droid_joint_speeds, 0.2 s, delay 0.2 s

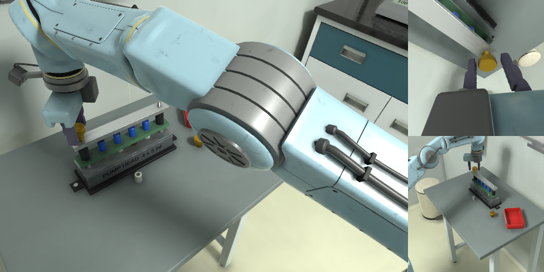R joints -25 68 -27 34 -4 97 109, 739 223 152, 0 0 -100, -79 62 0, 41. Torso joints 530. Camera 297 335 527, 50 -52 -69, -65 -75 8

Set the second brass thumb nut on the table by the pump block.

[-0.09, -0.04, -0.17, 0.15, 0.17, -0.05, 0.83, 0.67, 0.000]
